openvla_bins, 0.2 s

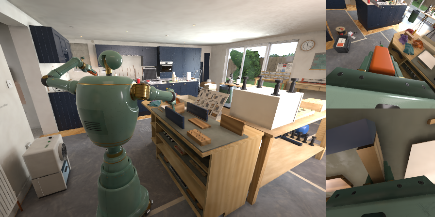R 113 15 1510, 21 89 40, -43 -29 85, 18. L -747 -389 1439, 25 20 95, 96 9 -27, 42. Base. Camera 1431, -1 -95 -32

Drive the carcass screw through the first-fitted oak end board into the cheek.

127 131 129 124 127 136 0 128 128 128 128 128 128 74 128 128 128
